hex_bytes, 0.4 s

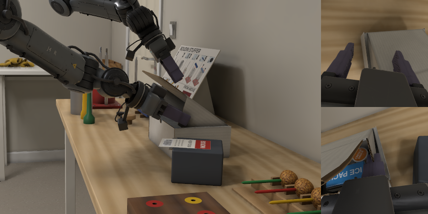R 67 219 1107, 86 44 24, 22 10 -97, 2. L 56 137 1342, 57 80 -16, 0 -20 -98, 78. Base. Camera 1186, 1 17 99, 100 -3 0

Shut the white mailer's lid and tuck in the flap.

800800800800800800FFF939A1BA8F55B5B98E2047800800800
